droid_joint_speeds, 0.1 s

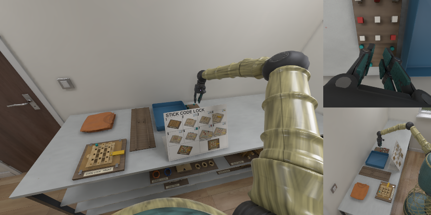R joints 125 43 24 72 -51 -65 27, 852 -561 964, 0 0 -100, 38 92 0, 22. Torso joints 637. Base. Camera 134 -24 1500, 77 -21 -60, -27 -96 0

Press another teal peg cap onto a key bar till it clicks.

[-0.25, 0.05, 0.03, -0.42, 0.12, -0.02, -0.30, 0.80, -0.004, 0.000, 0.000, 0.00]
